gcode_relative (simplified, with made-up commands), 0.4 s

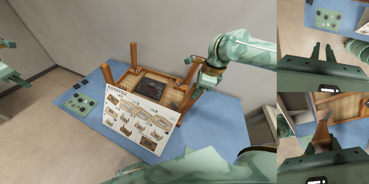R 349 -344 310, -1 0 -100, 74 -67 -1, 44. L 556 382 358, 21 5 -98, -67 -72 -18, 21. Base. Head -15 50. Camera 152 -20 640, 62 -17 -77, -26 -97 0

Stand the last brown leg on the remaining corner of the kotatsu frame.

T1 G91 G1 X-1.3 Y3.3 Z-12.0 A0.0 B0.0 C0.0 S33.7
